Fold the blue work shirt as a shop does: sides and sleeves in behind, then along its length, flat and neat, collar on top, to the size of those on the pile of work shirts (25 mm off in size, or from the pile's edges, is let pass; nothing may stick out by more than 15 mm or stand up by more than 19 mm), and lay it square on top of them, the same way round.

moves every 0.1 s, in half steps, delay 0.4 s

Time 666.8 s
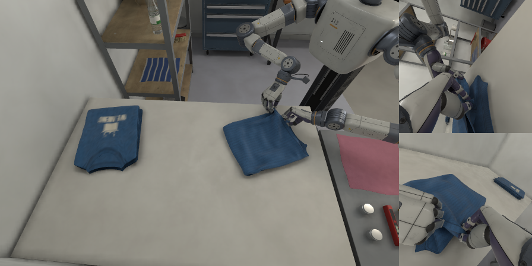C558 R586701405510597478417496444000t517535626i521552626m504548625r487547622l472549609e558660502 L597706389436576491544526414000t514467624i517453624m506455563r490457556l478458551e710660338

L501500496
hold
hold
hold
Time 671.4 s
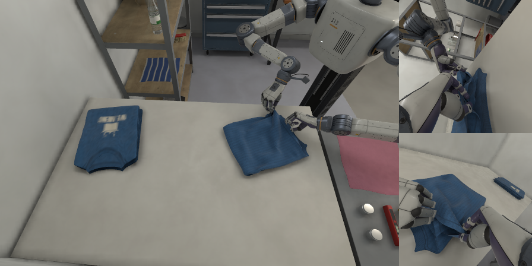C558 R586701405511597478417496444000t515537625i521551626m504548625r487547622l472549609e558660502 L600705382435575490548531418002t516468623i517445623m506457570r490460562l479461556e715653336

L495502513492506500500m500500503r500500502
L494502517492508500500r500500502l500500502
L494502517m500500502
L496502520498502500500
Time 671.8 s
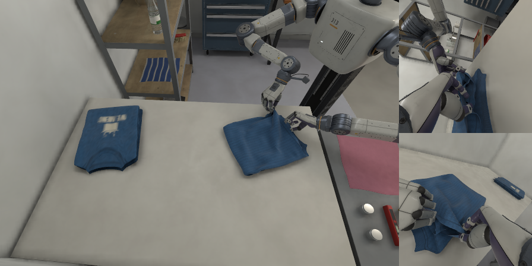C558 R586701405511597478417496444000t515537625i521551626m504548625r487547622l472549609e558660502 L600706383435575490546529416006t516471624i516443624m506457568r490459561l479460555e714654336

L494500521r500500501
L493500523m500500501
L491500523l500500501
L492502521
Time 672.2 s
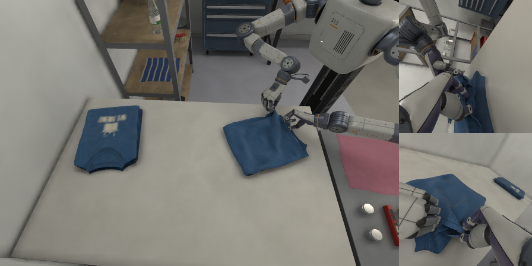C558 R586701405511597478417496444000t515537625i521551626m504548625r487547622l472549609e558660502 L599706386434574489543525413007t515472624i516442625m506457571r490459563l479460557e712657337

L492500519
L494500517
L495500515
L493500513r500500501
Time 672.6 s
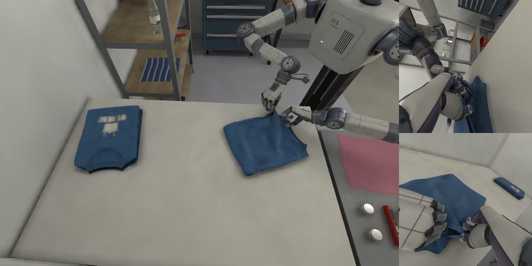C558 R586701405511597478417496444000t515537625i521551626m504548625r487547622l472549609e558660502 L597706391434574489543524413007t515472624i516442625m506457572r490459564l478460558e710663339

L494500511
L496500507
L499500506
hold
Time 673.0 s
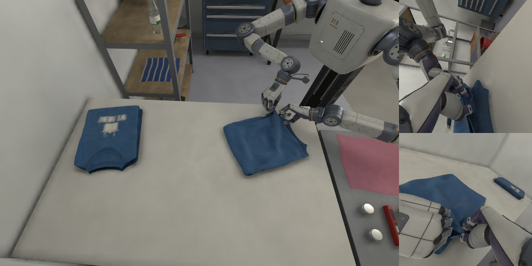C558 R586701405511597478417496444000t515537625i521551626m504548625r487547622l472549609e558660502 L596706395434574489543524413007t515472624i516442625m506457572r490459564l478460558e708666340

hold
L507498504
L515494505t499501500i499497501m500500501
L521492506t500505500i499491501l501501501
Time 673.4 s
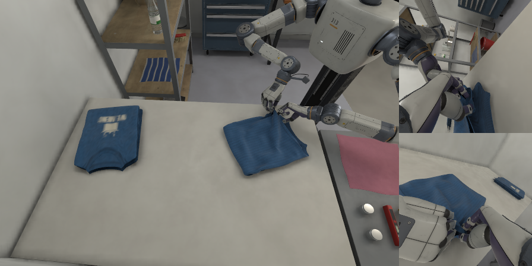C558 R586701405511597478417496444000t515537625i521551626m504548625r487547622l472549609e558660502 L595706396434574489543524413007t515472624i516442625m506457572r490459565l478460559e707668341

L524490505t500508500i499486500m500500502r500500501
L528488504t500507500i499488500
L533488499
L536488493498500498500
